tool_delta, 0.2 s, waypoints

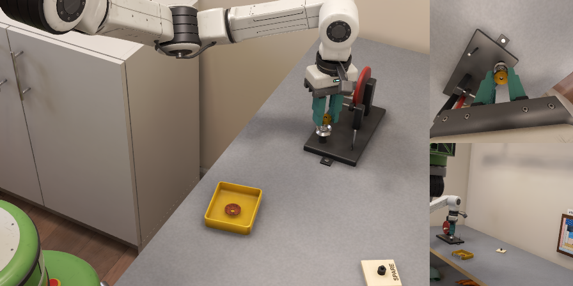R 243 832 1123, 0 100 0, -94 0 -33, 26. Base. Camera 914, 1 63 78, 100 -1 0

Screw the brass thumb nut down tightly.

R500500500500500551474
